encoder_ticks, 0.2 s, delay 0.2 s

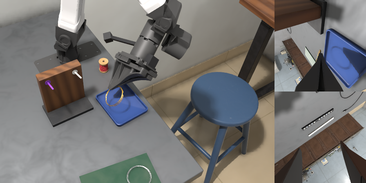R joints -32 -31 134 42 52 -7, 303 -332 138, 71 28 -64, 3 91 42, 75. L joints -42 10 124 68 38 -51, 269 337 56, 35 -74 -57, 13 64 -75, 0. Camera 759 71 695, -52 37 -76, 53 85 5
1690,1694,3571,2520,2643,1971,75,1570,2166,3459,2823,2485,1471,0

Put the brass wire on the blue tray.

1690,1694,3571,2520,2643,1971,75,1513,2224,3472,2803,2467,1617,0
